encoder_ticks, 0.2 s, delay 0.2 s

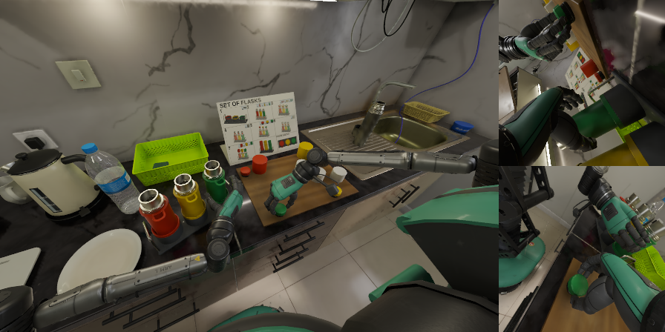R joints 75 79 -100 106 118 -50 -77, 365 -275 42, 0 0 -100, 9 100 0, 44, tips 15 17 124, 24 76 125, 6 76 125, -10 40 67, -21 39 60. L joints 53 20 -99 104 -42 -66 13, 463 -88 115, 97 21 -8, -21 98 0, 75, tips 15 -2 125, 21 -92 125, 4 -92 125, -13 -92 122, -27 -94 107. Torso joints 346. Base. Head -23 40. Camera 94 -33 550, 68 -30 -67, -39 -92 1
2896,2948,916,3257,3396,1483,1168,44,15,17,124,24,76,125,6,76,125,-10,40,67,-21,39,60,2652,2273,918,3231,1566,1293,2193,75,15,-2,125,21,-92,125,4,-92,125,-13,-92,122,-27,-94,107,346,0,0,2048,1790,2503

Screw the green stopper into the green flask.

2953,2947,857,3260,3407,1489,1164,25,16,34,121,23,68,124,6,67,123,-10,40,65,-21,39,59,2678,2278,923,3202,1583,1328,2214,75,15,-2,125,21,-92,125,4,-91,125,-13,-93,122,-27,-94,108,345,0,0,2048,1789,2503
